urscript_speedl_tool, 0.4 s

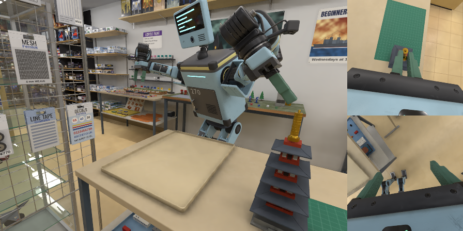R -238 72 1241, -14 98 -11, -58 1 81, 110. L 268 53 402, 53 77 -37, -57 0 -82, 11. Base. Camera 386, 1 25 97, 100 -3 0

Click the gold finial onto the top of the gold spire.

speedl(in_tool([0.000, 0.000, 0.000, 0.00, 0.00, 0.00]), a=5) # right
rq_move(0) # right
speedl(in_tool([0.020, 0.002, 0.020, 0.00, 0.00, 0.00]), a=5) # left
rq_move(255) # left
set_base([0.000, 0.000, 0.000])
